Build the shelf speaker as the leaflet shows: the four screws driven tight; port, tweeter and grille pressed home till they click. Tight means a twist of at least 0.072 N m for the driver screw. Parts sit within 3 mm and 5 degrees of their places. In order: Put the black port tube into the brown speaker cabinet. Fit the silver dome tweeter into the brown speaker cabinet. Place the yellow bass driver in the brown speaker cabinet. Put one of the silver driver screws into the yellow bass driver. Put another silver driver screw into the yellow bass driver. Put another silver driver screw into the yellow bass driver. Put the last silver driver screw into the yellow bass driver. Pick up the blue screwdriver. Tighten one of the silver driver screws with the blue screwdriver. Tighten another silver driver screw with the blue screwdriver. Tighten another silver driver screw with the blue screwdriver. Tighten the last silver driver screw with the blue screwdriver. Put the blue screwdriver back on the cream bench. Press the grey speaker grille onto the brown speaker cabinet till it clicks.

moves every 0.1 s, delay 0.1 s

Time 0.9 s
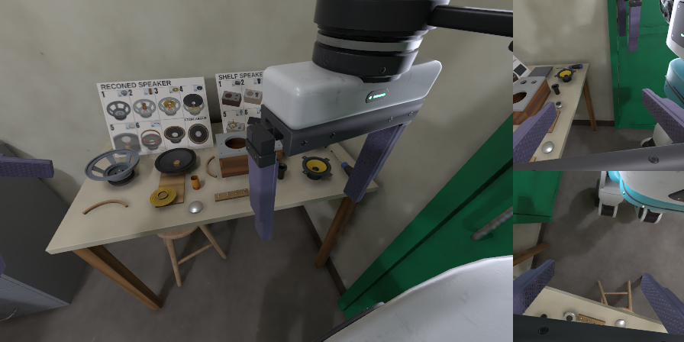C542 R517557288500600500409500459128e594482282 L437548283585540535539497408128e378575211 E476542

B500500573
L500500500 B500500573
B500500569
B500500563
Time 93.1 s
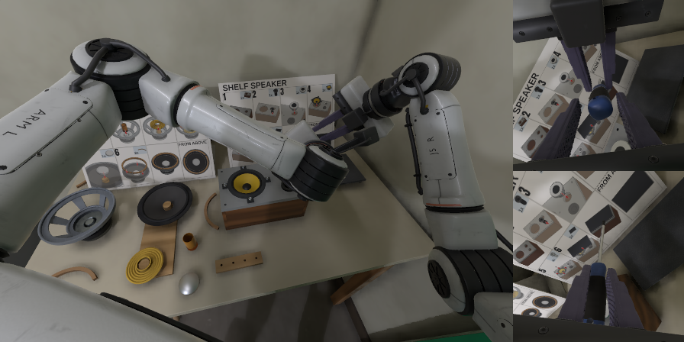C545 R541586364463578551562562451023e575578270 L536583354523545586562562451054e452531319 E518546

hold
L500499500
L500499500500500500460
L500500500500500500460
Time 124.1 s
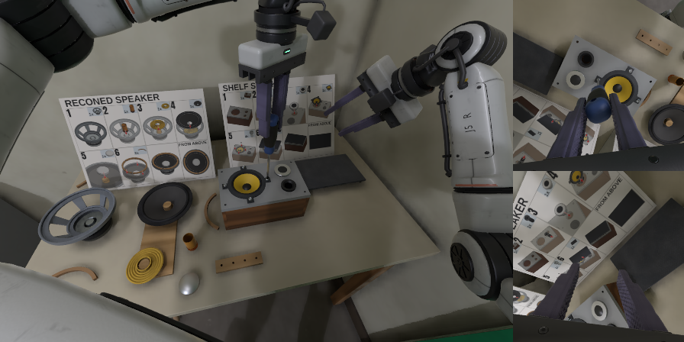C545 R551577366462577551562562451056e580571273 L507568343500600500426500432033e438514316 E518546

hold
hold
L500502500500517500500
L500502500500533500500
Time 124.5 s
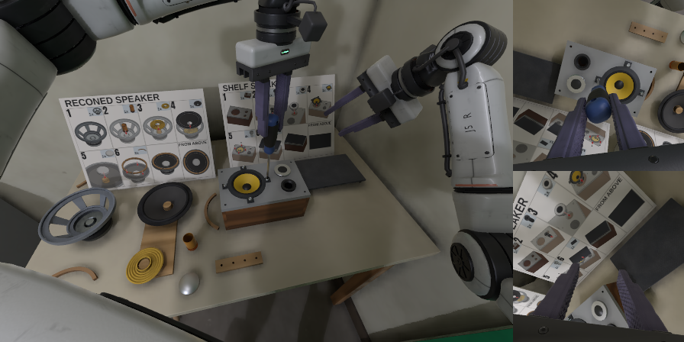C545 R551577366462577551562562451056e580571273 L507568343500600500420500440033e438514316 E518546

L500502500500539500500
L500502501500537500500
L500502501500523500500
hold
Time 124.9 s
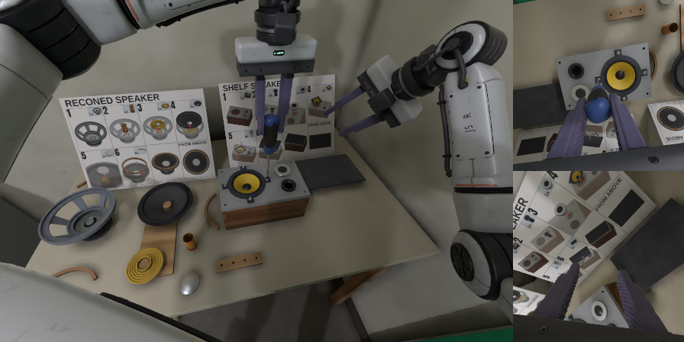C545 R551577366462577551562562451056e580571273 L507568343500600500401500488033e439516317 E518546

hold
L500502500500517500500e498499499
L500502500500534500500
L500502500500539500500
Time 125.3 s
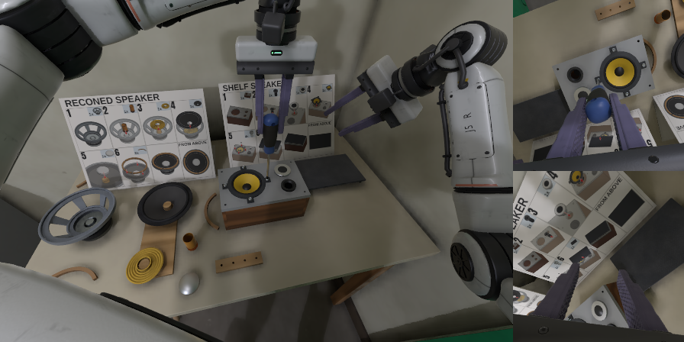C545 R551577366462577551562562451056e580571273 L507568343500600500400500505033e439516317 E518546

L500502500500537500500
L500502500500524500500
hold
hold
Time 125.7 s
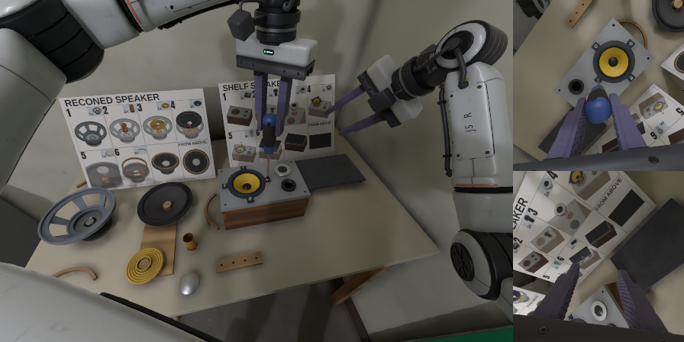C545 R551577366462577551562562451056e580571273 L507568343500600500414500550033e439517317 E518546

hold
L498496502499500500500
L496491503499497500500
L489488507500491500500
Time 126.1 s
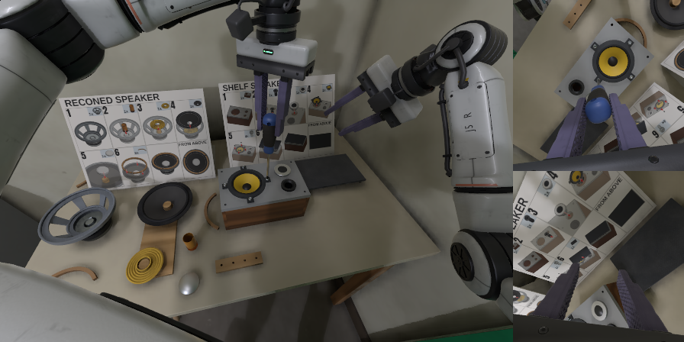C545 R551577366462578551562562451056e580571273 L507568343500600499414500551033e439517317 E518546

L483491510501486500500
L480497513500484500500
L480499514500484500500
L481500513500485500500
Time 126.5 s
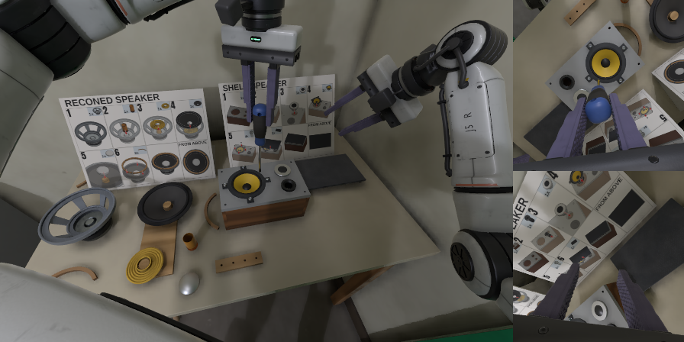C545 R551577366462577551562562451056e580571273 L501564348500600499406501534033e435516317 E518546

L481499512500485500500
L482499512500485501500
L484499511500483501500
L491500507501472500500
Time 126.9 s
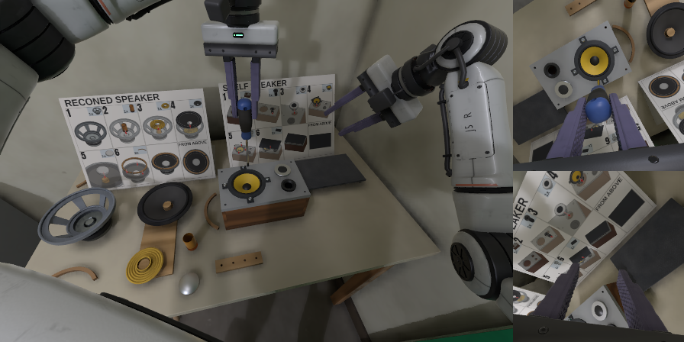C545 R551577366462577551562562451056e580571273 L492564353500600499401500512033e430516316 E518546

L497500503501458500500e496495497
L499500500500452500500
L501499499500451500500
L500500500500451500500
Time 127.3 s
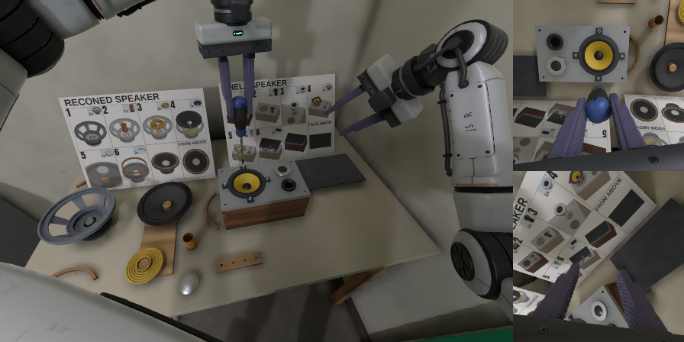C545 R551577366462578551562562451056e580570273 L490564355500600500410500456033e428515315 E518546

L500500500500451499500
L500500500500450499500e498494498
L500500500500450500500
L500499500500451500500
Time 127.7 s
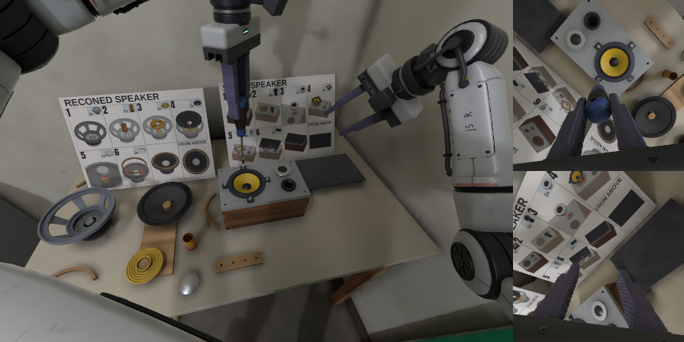C545 R551577366462578551562562451056e580571273 L490564355501600500465500406033e428513315 E518546

L500500500500451500500
L500500500500451500500
L500499500500451500500
L500499500501450500500e501492497
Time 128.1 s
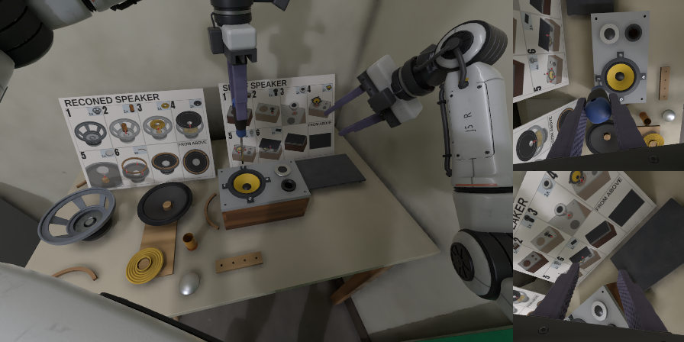C545 R551577366462578551562562451056e580571273 L490564355500600500539500408033e428512314 E518546

L500500500501450500500
L500500499500451500500
L500500500500451500500
L500500500500451500500
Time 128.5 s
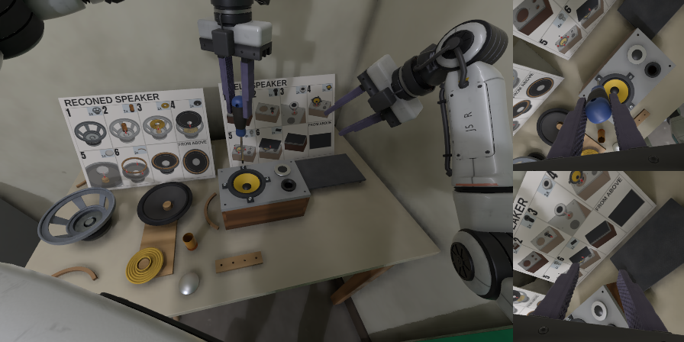C545 R551577366462578551562562451056e580571273 L490564355500600501592501460033e428509313 E518546

L500499500500451500500e502492497
L500499500500450500500
L500499500500450500500
L500500500500451500500
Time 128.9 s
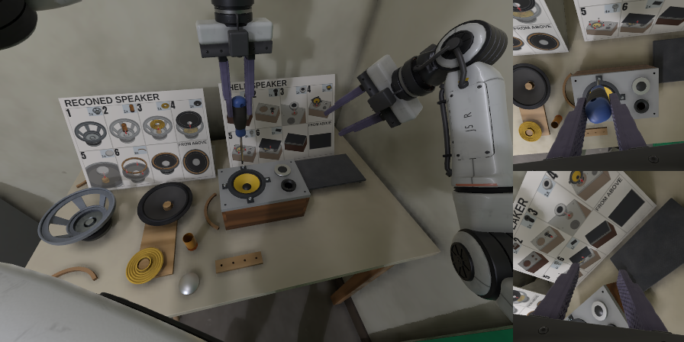C545 R551577366462577551562562451056e580571273 L490564355499600500594501534033e429506312 E518546

L500500500500451500500
L500500500500450500500e502492496
L500500499500450500500
L500499499500451500500
